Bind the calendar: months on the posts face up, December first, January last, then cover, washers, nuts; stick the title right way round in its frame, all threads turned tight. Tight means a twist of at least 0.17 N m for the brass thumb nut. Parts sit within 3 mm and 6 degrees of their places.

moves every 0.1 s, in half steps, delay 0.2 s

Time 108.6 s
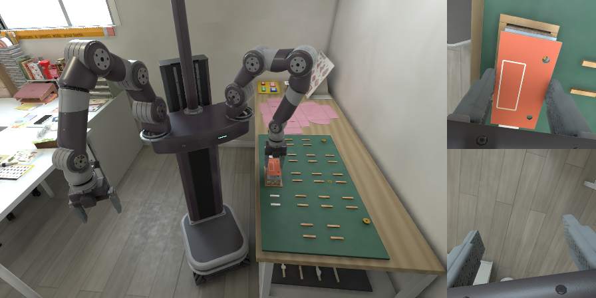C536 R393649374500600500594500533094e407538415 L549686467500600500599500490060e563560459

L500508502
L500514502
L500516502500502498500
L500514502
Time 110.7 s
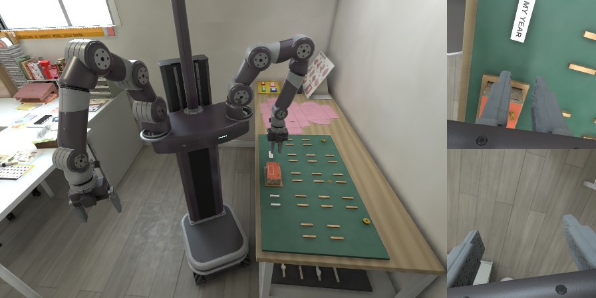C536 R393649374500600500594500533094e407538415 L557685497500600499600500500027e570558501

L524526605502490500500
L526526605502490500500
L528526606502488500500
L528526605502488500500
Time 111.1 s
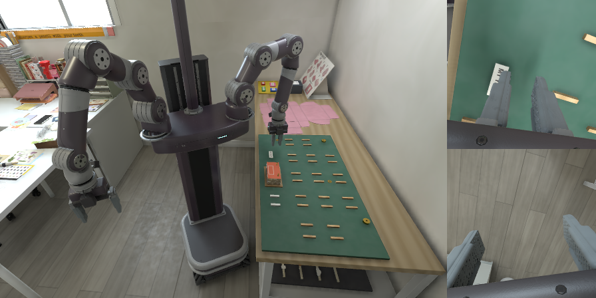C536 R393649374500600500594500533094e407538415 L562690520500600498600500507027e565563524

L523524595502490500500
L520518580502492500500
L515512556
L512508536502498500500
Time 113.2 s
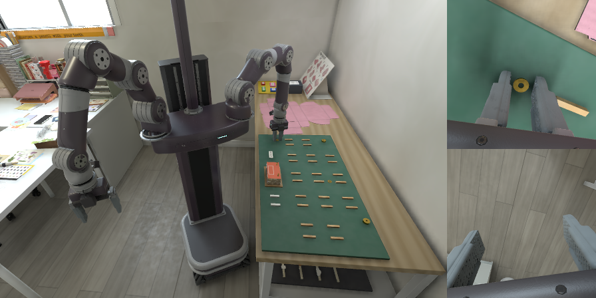C536 R392649374500600500594500533094e407538415 L570702544500600500599500515024e563576539

hold
L500500500500500500493
Re500500502 L500488498500500500504e503488503
Re501500504 L498472492e502472498
L493460469500502500500e499460478
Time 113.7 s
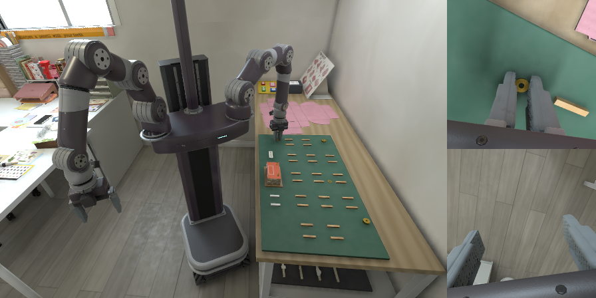C536 R393649374500600500594500533094e407538416 L570701544500600500599500515017e563575540

Re499498496 L486456439500506500500e495456452
L481462416500510500500e503462440
Re500498498 L479472404500510500500e517470441
L478476400498510500500
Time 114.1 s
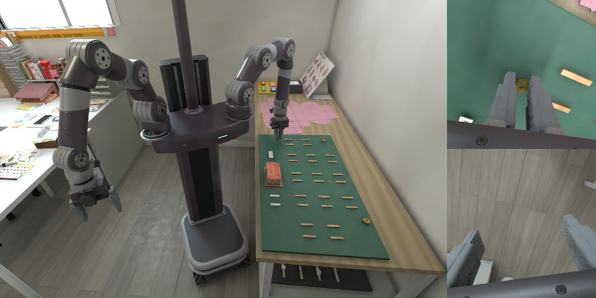C536 R392649374500600499594501533094e407538415 L567693533501600500599499511017e563566531

L480478402498510500500
L480478402498510500500
L478476400498510500500
L480476400498512500500
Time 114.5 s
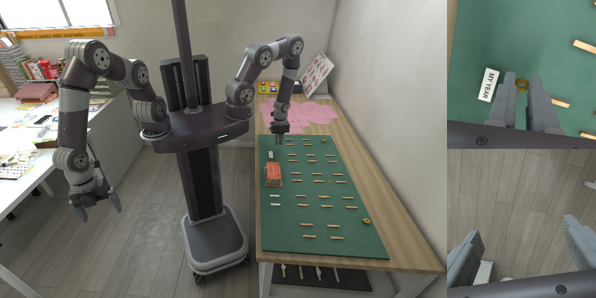C536 R393649374500600499594501533094e407538415 L563688512500600501600500504017e568561514

L480478400498512500500
L480482400498510500500
L479488404498510500500
L481494414496508501500
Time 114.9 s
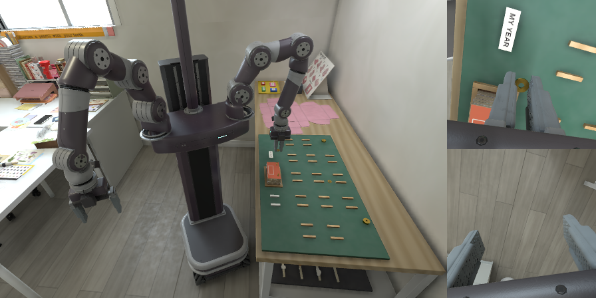C536 R393649374500600500594501533094e407538415 L558683490500600501600500496017e569557490

L484498430496506499500
L490500453498506500500
L494500473
L497500486
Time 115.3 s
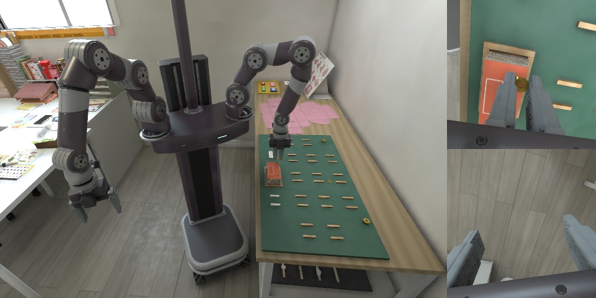C536 R393649374500600500594500533094e407538415 L555682475500600501600500490017e566556472

hold
hold
L500498502
L500500502
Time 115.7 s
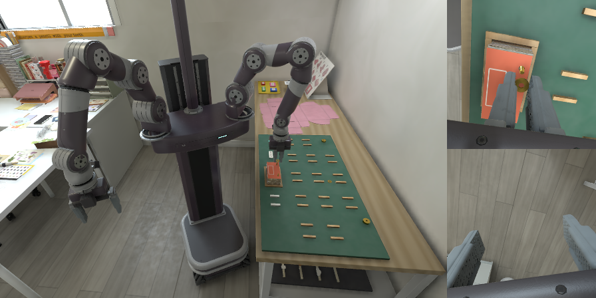C536 R393649374500600500594500533094e407538415 L554682473500600500599500490017e565556470

L500506508
L499514515
L500516510
L501512504
L500506502
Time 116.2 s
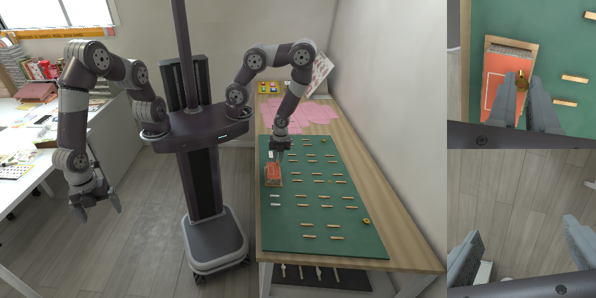C536 R393649374500600500594500533094e407538415 L554685475500600500599500490017e567559471

hold
hold
hold
hold
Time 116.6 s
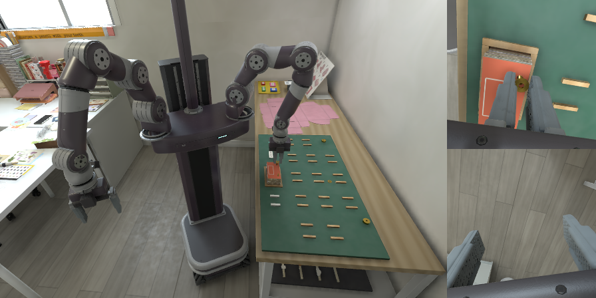C536 R393649374500600500594500533094e407538415 L555686475500600500599500490017e568560471

L498500502
L498502502
L498504500
L498508500
L498510502
L500510502
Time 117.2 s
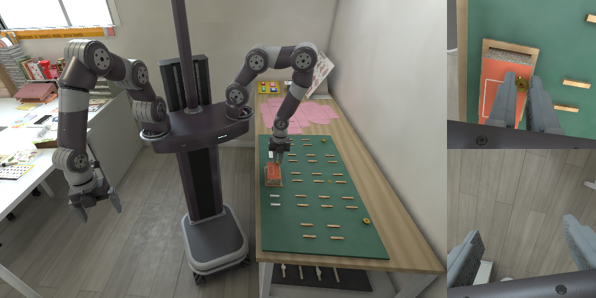C536 R393649374500600500594500533094e407538415 L554687475500600500599500490017e568561471

L502510502
L500510500
L498506500500500500511
hold
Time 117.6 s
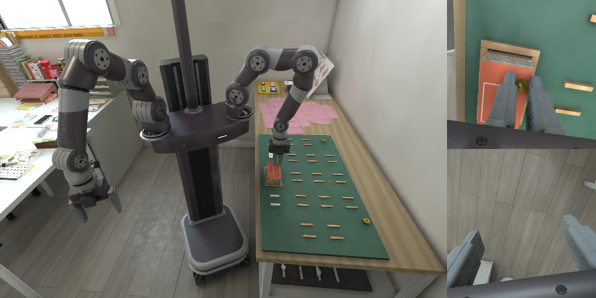C536 R393649374500600500594500533094e407538415 L554689475500600500599500490017e570564470

hold
hold
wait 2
L500484502
L504470499500498498500
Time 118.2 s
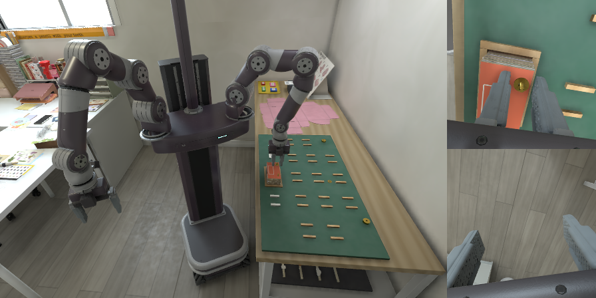C536 R393649374500600500594500533094e407538415 L554690475500600500599500490028e570564470

L529466491498482500500
L561472480498466500500
L584490473500454500500
L593508469500448500500
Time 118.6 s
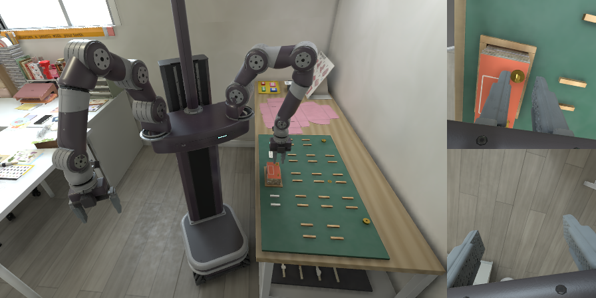C536 R392649374500600500594500533094e407538415 L559684474500600500600500499028e567557472

L586516471498452500500
L574518475500458500500
L572518476498460498500
L584520471498454498500
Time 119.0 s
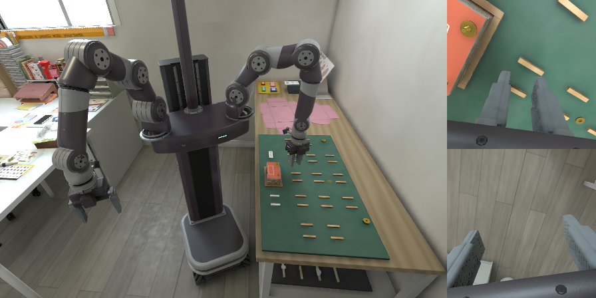C536 R393649374500600500594500533094e407538415 L578686467500600500594500535028e571560470

L591522469500448500500
L593524469500446500500
L590522470498450498500
L576520475498456498500
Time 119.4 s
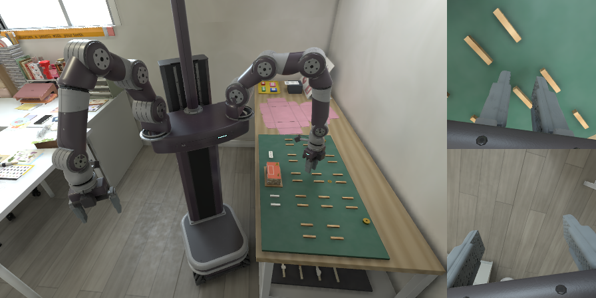C536 R393649374500600500594500533094e407538415 L597691460499600500575500566028e578569468

L559514481500466498500
L538508487500480498500
L521504493500492498500
L508500498500498498500
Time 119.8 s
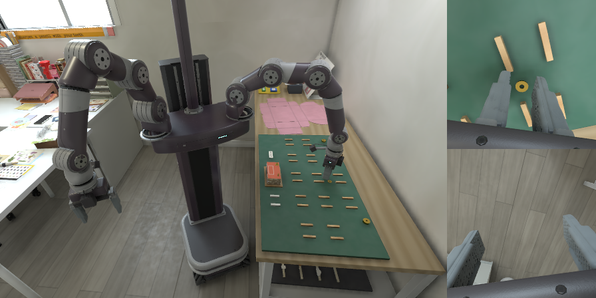C536 R393649374500600500594500533094e407538415 L612696455499600500552500585028e582577466

hold
hold
hold
hold
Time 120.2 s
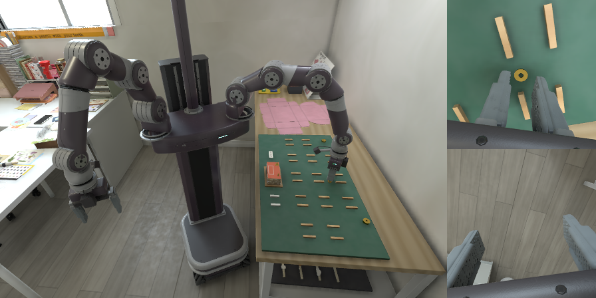C536 R393649374500600500594500533094e407538415 L614696454500600500550500586028e582578466

hold
hold
L496498501
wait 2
L500508502
L500520502
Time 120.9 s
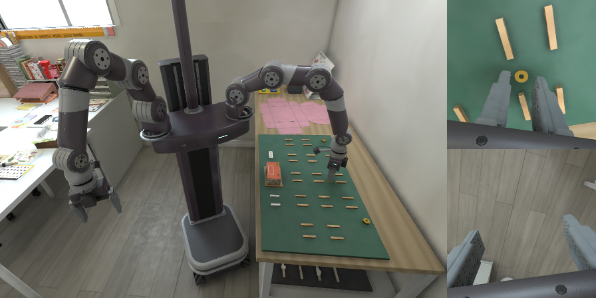C536 R393649374500600500594500533094e407538415 L614696454500600500550500586028e582578466

L500526502
L500524500
L500516500
L498506500500500498484
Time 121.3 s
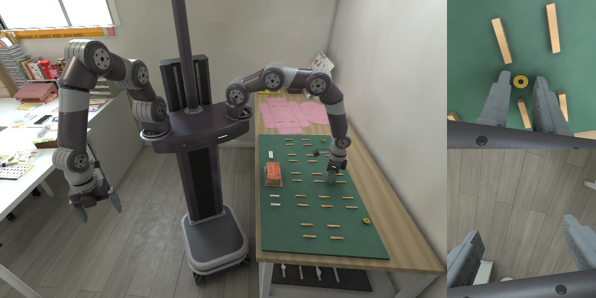C536 R393649374500600500594500533094e407538415 L614702454500600500550500586028e583583466

L498500502
hold
hold
L498496500
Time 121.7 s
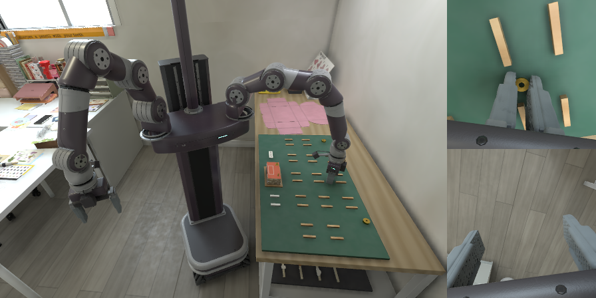C536 R393649374500600500594500533094e407538415 L614703454501600500550500586016e583584466

L496484501500500500494
L492470502500502500500
L466458502500516500500
L436452500500534500500
L414458499500546502500
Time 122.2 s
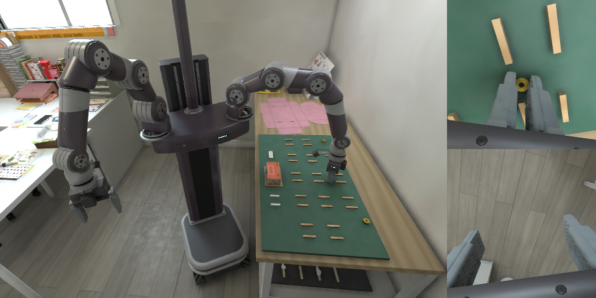C536 R393649374500600500594501533094e407538415 L613699454501600500552500585016e581577466

L403466499500552502500
L402472500500554500500
L400474500500554500500
L398474500502556502500
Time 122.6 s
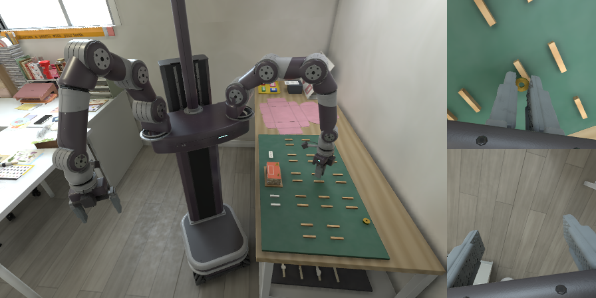C536 R393649374500600500594500533094e407538415 L594690454501600499578500562016e573565463

Re500500502 L398474500502556502500e461464474
Re501500504 L397476498500554502500e468468466
Re501502504 L402480500500552500500e465476465
L410490502500548500500
